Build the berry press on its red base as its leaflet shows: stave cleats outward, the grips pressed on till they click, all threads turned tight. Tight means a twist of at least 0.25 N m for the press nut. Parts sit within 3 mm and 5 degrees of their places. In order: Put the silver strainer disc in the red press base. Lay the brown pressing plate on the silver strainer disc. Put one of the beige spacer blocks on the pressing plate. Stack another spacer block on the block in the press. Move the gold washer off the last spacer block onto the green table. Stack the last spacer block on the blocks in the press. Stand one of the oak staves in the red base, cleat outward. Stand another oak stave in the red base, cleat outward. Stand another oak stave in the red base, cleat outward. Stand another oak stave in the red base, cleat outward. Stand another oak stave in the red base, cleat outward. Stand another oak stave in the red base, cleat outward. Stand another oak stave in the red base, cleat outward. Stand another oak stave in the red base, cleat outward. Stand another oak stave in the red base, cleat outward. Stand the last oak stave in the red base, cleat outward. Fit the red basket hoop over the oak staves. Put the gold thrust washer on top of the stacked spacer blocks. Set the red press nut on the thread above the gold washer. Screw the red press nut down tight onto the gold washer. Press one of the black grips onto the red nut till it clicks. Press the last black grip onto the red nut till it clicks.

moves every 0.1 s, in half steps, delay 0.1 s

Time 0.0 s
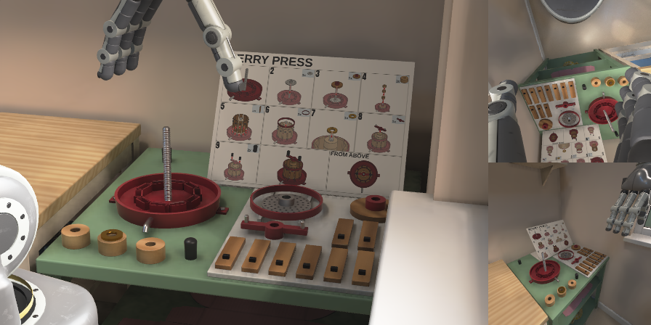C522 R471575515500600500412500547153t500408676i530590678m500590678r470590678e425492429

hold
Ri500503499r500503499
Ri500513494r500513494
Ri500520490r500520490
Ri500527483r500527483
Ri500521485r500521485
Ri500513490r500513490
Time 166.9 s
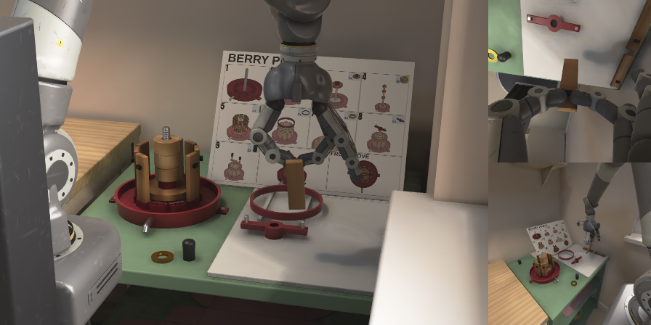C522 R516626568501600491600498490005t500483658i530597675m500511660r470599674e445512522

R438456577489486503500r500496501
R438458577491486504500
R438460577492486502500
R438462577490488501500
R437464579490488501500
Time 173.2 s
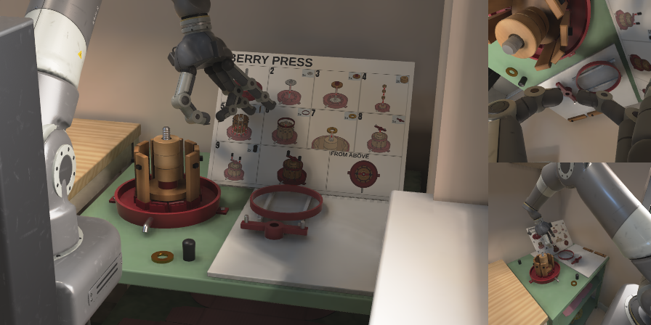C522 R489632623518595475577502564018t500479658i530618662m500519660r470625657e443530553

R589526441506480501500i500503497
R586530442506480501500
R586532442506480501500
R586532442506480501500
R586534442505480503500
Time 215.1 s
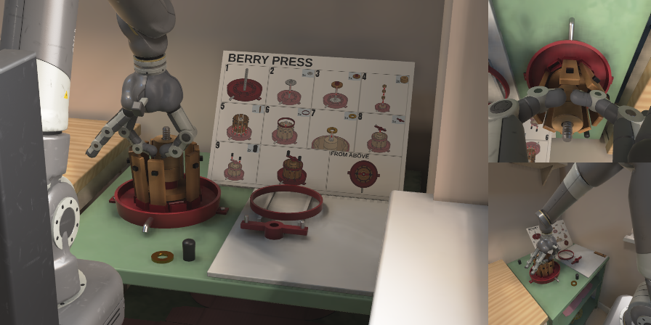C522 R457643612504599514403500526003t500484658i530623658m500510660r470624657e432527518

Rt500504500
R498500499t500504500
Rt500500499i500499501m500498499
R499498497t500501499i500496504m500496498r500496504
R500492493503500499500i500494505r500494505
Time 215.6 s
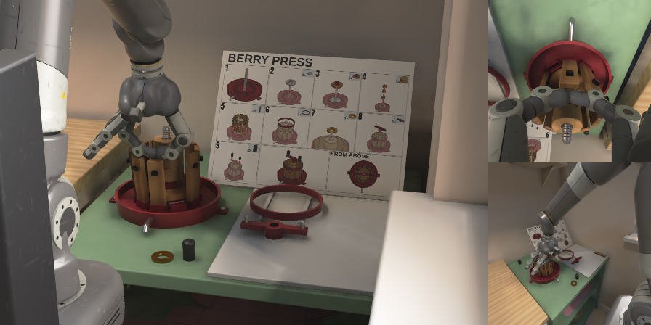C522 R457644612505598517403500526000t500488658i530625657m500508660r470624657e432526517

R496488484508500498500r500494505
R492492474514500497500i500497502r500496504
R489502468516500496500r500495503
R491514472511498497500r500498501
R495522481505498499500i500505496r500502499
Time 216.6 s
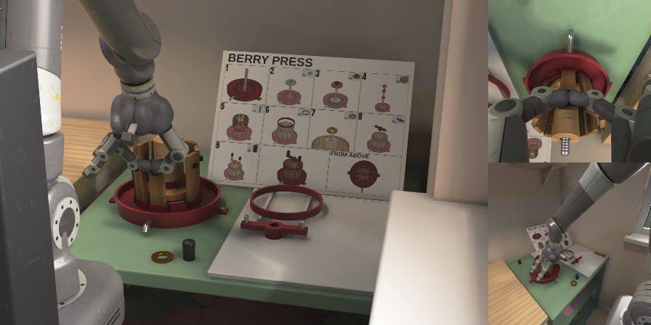C522 R455648605507596528403500525000t500487658i530616665m500507660r470617664e429524508

R502500508
R502500508
R501500505t500502500
R502500504
R501500505
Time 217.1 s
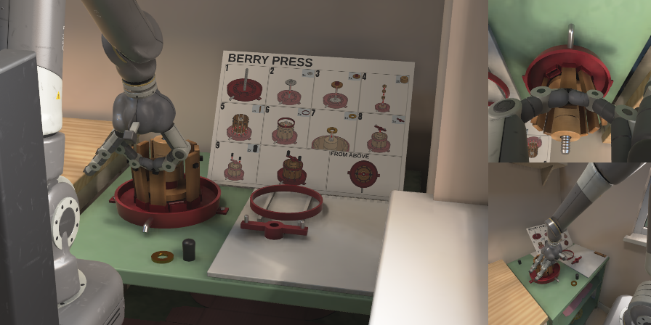C522 R455648607507596528403500525000t500487658i530617664m500507660r470615665e429524510

hold
hold
hold
hold
R491500488500508500500
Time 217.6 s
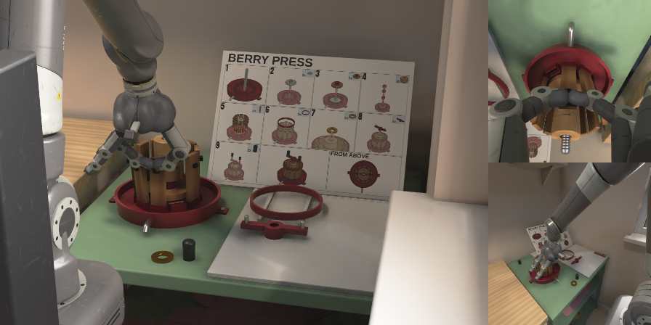C522 R455648608507596528403500525000t500487658i530617664m500507660r470615666e430524510

R483500478500516500500t500501499
R476500486500524500500
R473500502500532500500
R472500511500536500500
R473500514500536500500
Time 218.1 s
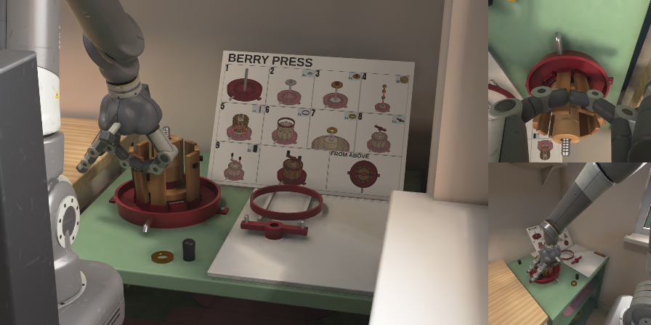C522 R449648606514596526412500548000t500487658i530617664m500507660r470615666e427524509

R477500519500538500500
R479500523500538500500
R479500523500536500500
R482500522500534500500
R493500519500520500500
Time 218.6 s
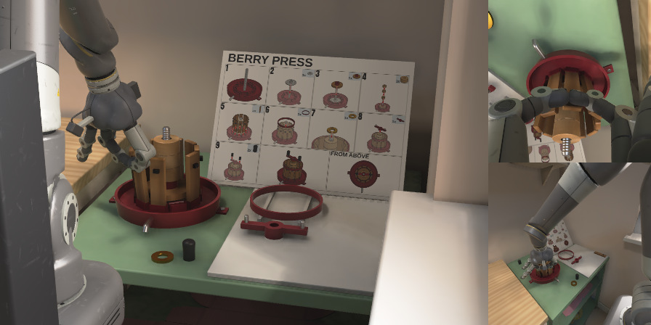C522 R444648612522596519434500575000t500487658i530617664m500507660r470615666e425526517

R503500511500506500500
R507500504
R507500504
R506500506
R505500503
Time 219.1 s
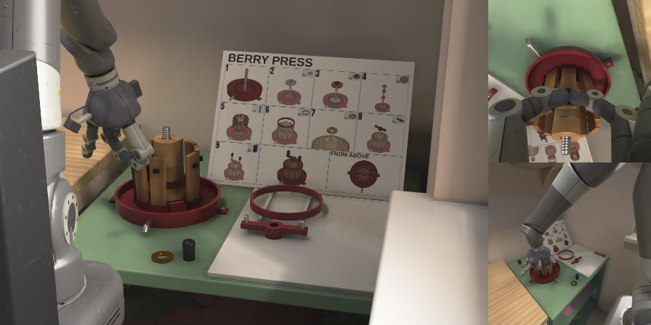C522 R445648614523596519437500577000t500487658i530617664m500507660r470615666e425526519

R503500502
R503500502
R505500503
R502500501
R487498495500506500500
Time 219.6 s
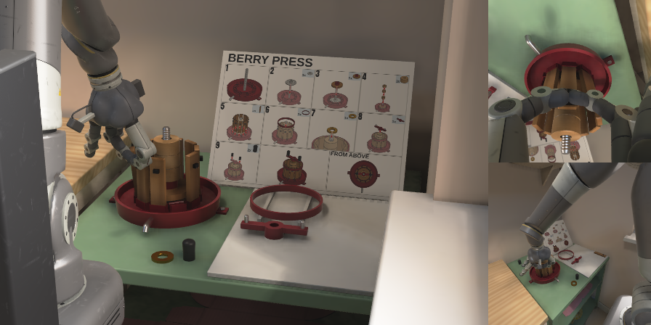C522 R446648614523596519436500577000t500487658i530617664m500507660r470615666e425526519

R472498492500514500500t500500499
R472500504500524500500
R480502518500534500500
R485502526500538500500
R486500527500536500500t500501500
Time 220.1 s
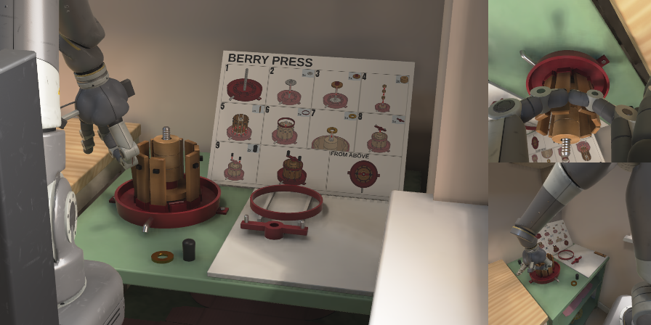C522 R440648617526596513458500591000t500486657i530617664m500507660r470615666e423528525

R491498527500536500500
R496500530500536500500t500502500m500498499
R499500532500536500500
R500500528500534500500
R504500516500520500500
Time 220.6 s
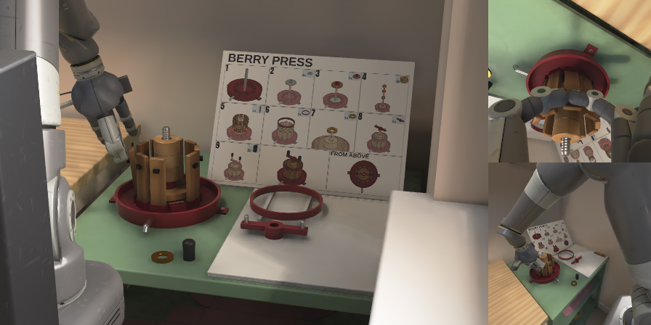C522 R438648624529596503491500600000t500487658i530617664m500507660r470615666e420534536

R510500506500506500500
R512500500
R507500500
R505500499
R507498500
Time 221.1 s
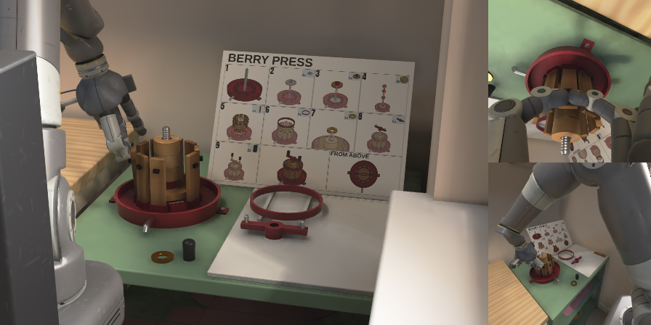C522 R441648625529596502494500600000t500487658i530617664m500507660r470615666e421534537

R507500500
R504500500
R504500500
Rt500501499
hold
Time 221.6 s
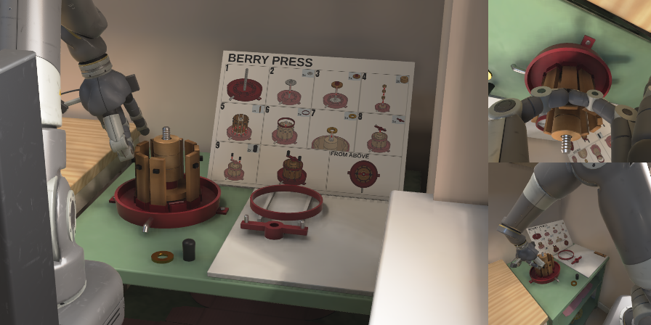C522 R442648625529596502494500600000t500487658i530617664m500507660r470615666e421534537

hold
R489484498t500500499i500504497m500500499r500503497
R482464499t500496500i500505496m500505500
R487440495500502500500t500493501i500505496m500510500r500506496
R504430489501504503500t500493500i500505495m500510500
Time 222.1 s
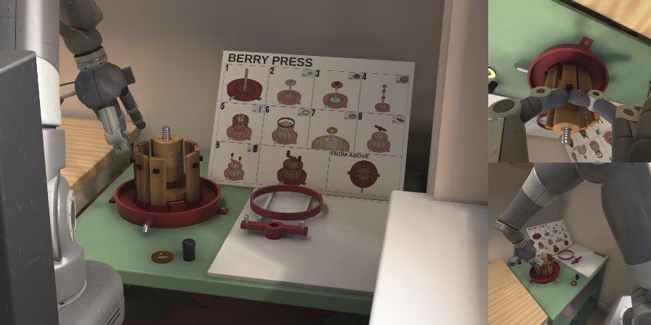C522 R439640625529596502494500600005t500484658i530621660m500512660r470614666e421532534

R537438473501508505500t500495500m500507500r500505496
R567456454501512505500r500508493
R583480443501512505500
R588496439501512505500
R588508439500514507500
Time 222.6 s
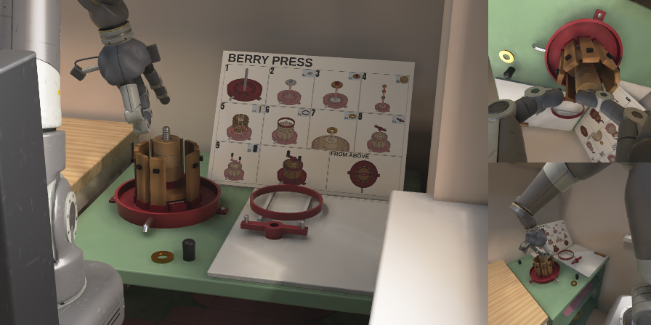C522 R457630612524597502504497600016t500479658i530625657m500519660r470624657e426527521

R588512439500514507500
R588516439501512505500
R587520440502512504500
R587522440503514507500
R585524439503514507500
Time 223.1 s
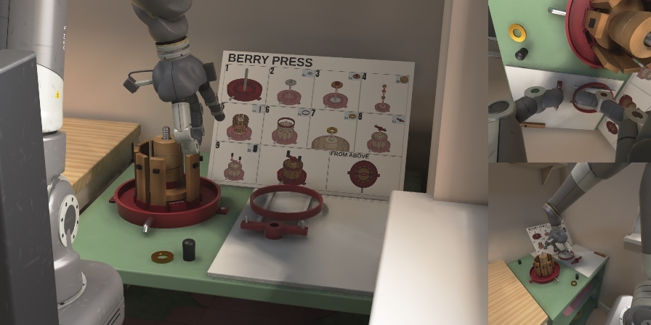C522 R481635596518598501517496599016t500479658i530625657m500519660r470625657e431525514

R585526439502512504500
R585526439502510504500
R585528439502508504500
R585528439
R584528441
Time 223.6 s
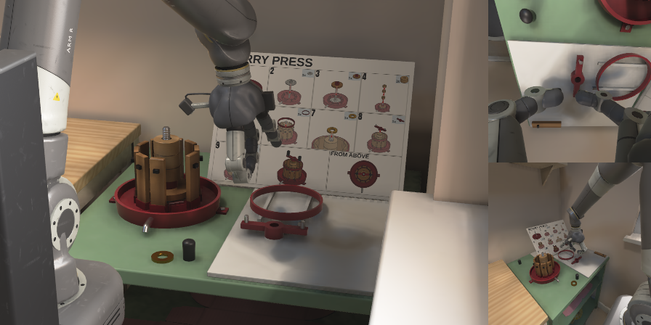C522 R505643579514599502525495597016t500479658i530625657m500519660r470625657e437526514

R584530441
R584532441
R584530441
R583530440
R583532440
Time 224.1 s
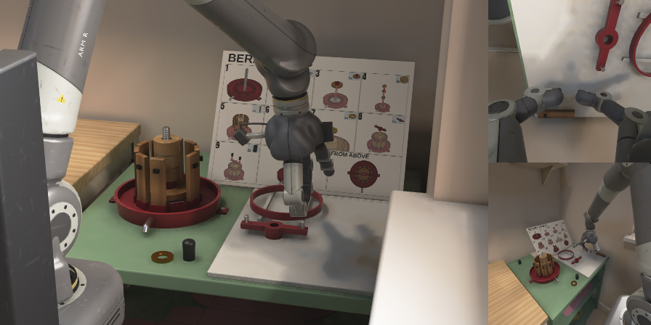C522 R528652563514599502525495597016t500479658i530625657m500519660r470625657e448529518

R584532441
R584532441
R584532441
R581534443
R567540451
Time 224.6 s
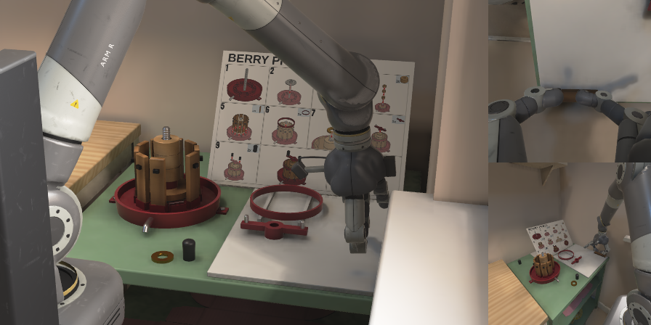C522 R551661547514599502525495597016t500479658i530625657m500519660r470625657e464536520

R550544463
R527528481
R508508495
hold
hold
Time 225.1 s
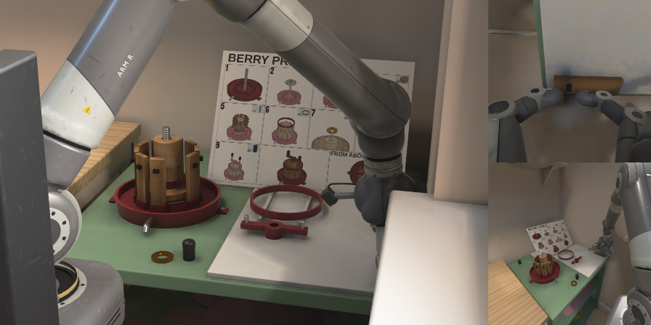C522 R558667542515599502525495597016t500479658i530625657m500519660r470625657e471540520

R501506503t500505500m500496500
R501512503t500506500m500495500
R499514502m500495500
R500510500t500504500m500495500
R500506500t500503500m500495500
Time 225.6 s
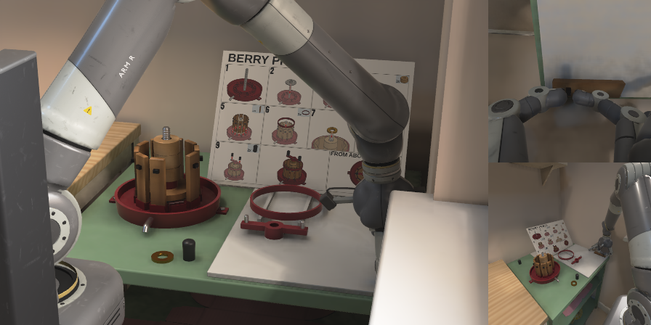C522 R558670542515599502525495597005t500485658i530625657m500513660r470625657e472541521

Rt500503500m500495500
Rt500504500m500495500
Rt500500499i500499501m500498498r500499501
Rt500501498i500495504m500496497r500494505
Ri500493506r500493506
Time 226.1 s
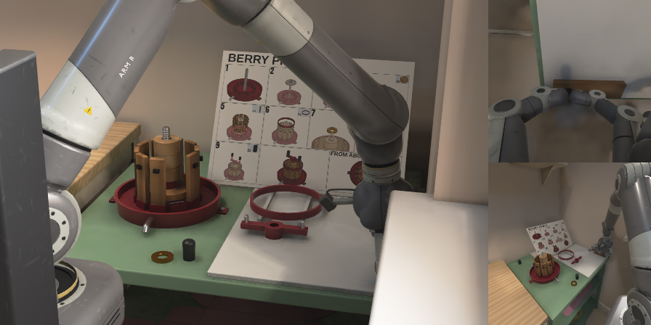C522 R558670542515599502525495597001t500486658i530623658m500510660r470623658e472541521

Rt500503498i500492506m500496498r500492506
Rt500503499i500493505r500492506
Ri500493505r500492506
R497500501i500495504r500492505
R482496503i500495504r500493504
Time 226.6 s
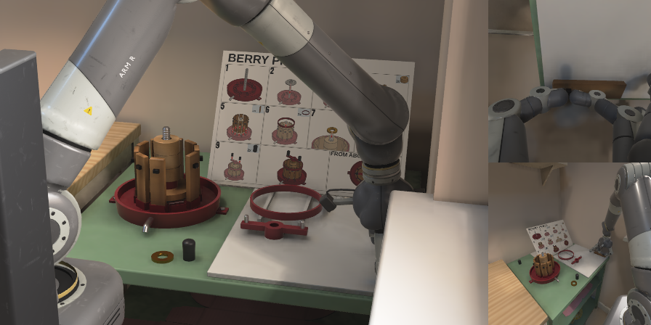C522 R558670542515599502525495597001t500486658i530612666m500510660r470611668e472541521

R464492509i500494504r500495503
R447492515
R433498518
R428500520
R429500518i500498501
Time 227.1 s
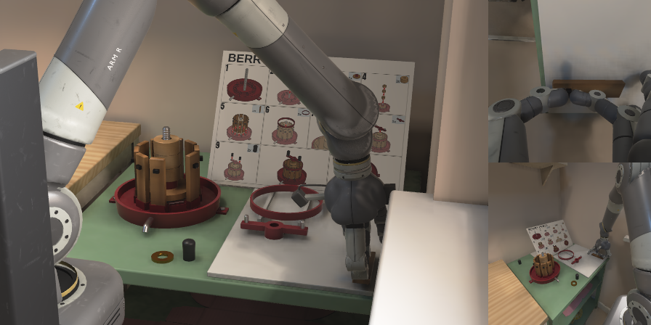C522 R543669546515599502525494597001t500486658i530607670m500510660r470606671e462535520

R440502515
R453506512
R475506506
R492502502
R500500500
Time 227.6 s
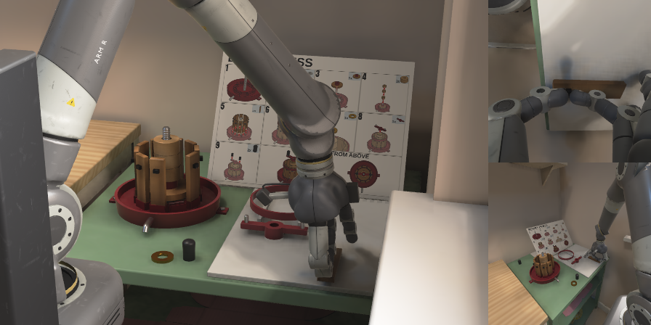C522 R532670548515599502525495597001t500486658i530605671m500510660r470606671e456533520

hold
Rt500502499m500497499
R500498500t500501500m500499500
Rt500499500m500501500
R500498500t500498500m500502500
R500496500500502500500t500496500m500504500
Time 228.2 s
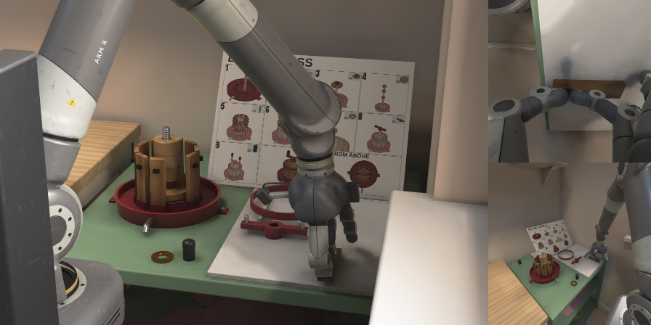C522 R532669549515599502525495597002t500486658i530605671m500510660r470606671e456533520

R497486498500508500500t500492500i500509494m500509500r500509494
R490476497501518503500i500513492r500514491
R478474489501540503500i500515490r500514490
R470478484501560505500i500510492r500509493
R464480483502570508500i500505495r500504496
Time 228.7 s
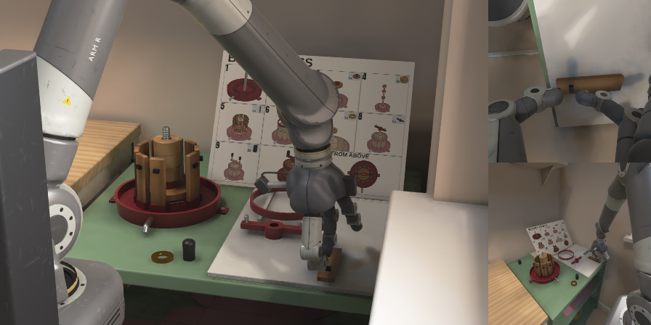C522 R529665547513599499546495588018t500478658i530620661m500519660r470620661e451530518

R468480483502570508500i500503497r500505496
R477482488501570505500r500505496
R488484493504570505500
R511496502504570505500
R531508511504570505500i500505496
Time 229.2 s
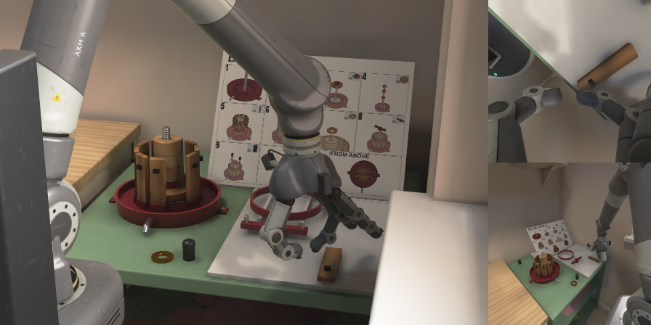C522 R523660543506600497592496539019t500477658i530621661m500520660r470623658e447530520

R538516518505570503500e527528551
R536516517506568501500i500503497
R529524513506554501500
R523534509504540500500
R513524505503522499500
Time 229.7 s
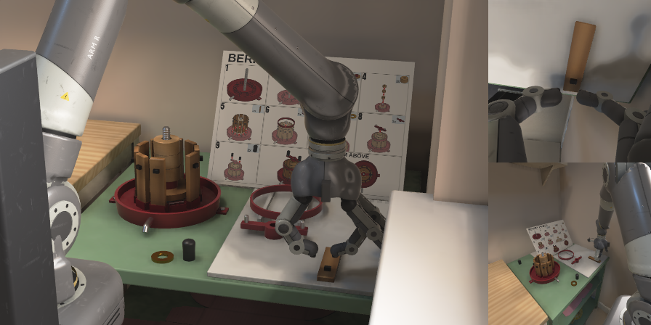C522 R532665547501600499598499480019t500477658i530624657m500520660r470623658e455537532

hold
hold
hold
R499508502t500505500m500496500
R497514501m500495500
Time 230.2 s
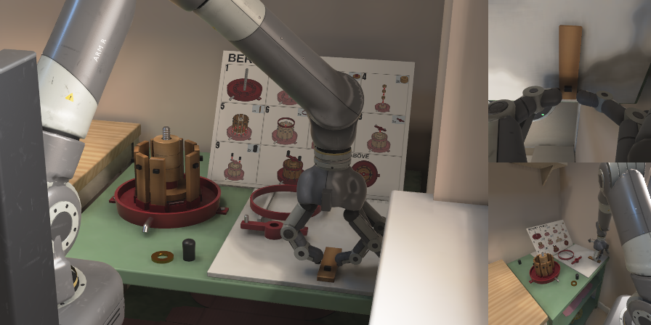C522 R533667548502600499597498474019t500477658i530625657m500520660r470623658e456538532

R500514500t500505500m500495500
R500508500t500504500m500495500
R500506500t500504500m500495500
Rt500504500m500495500
Rt500499499m500499499
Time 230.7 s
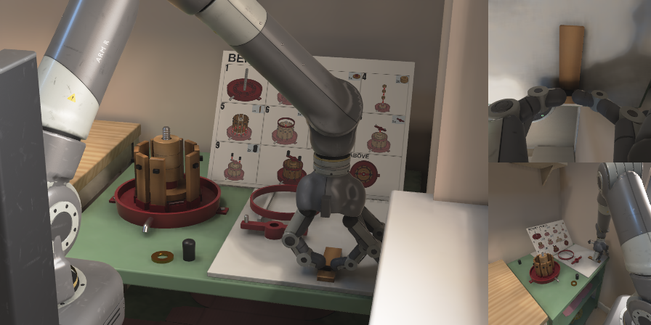C522 R533670548502600500597498474006t500484658i530625657m500513661r470623658e456539533

Rt500500499i500496503m500497498r500499500
Ri500493506r500497503
Rt500502499i500493506m500497499r500497503
Ri500493505r500498501
Ri500493505r500498502
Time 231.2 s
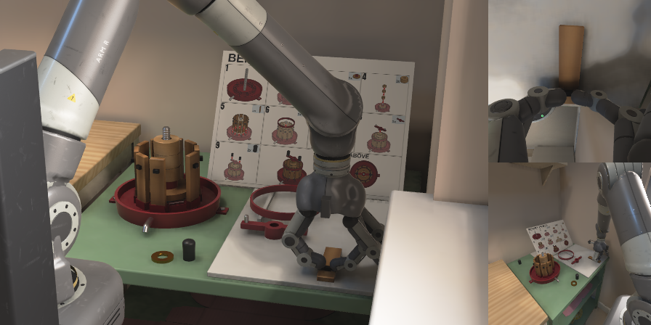C522 R533670548502600500597498474006t500483658i530617663m500512660r470618663e456539533

hold
hold
R500498500i500498502r500502498
R500492500
R500482500
R500472500
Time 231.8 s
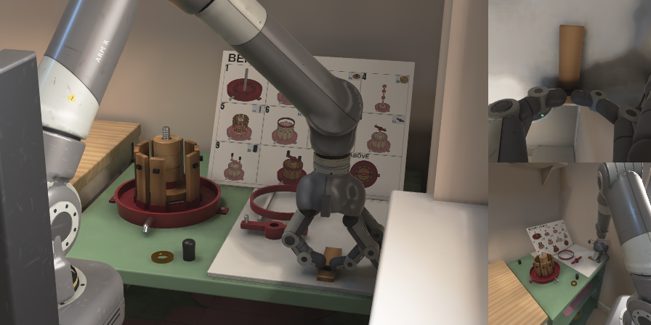C522 R533669548501600499597498474005t500484658i530611668m500512660r470613667e456538532

R500462500
R500456500
R500452500
R500454500
R500458500
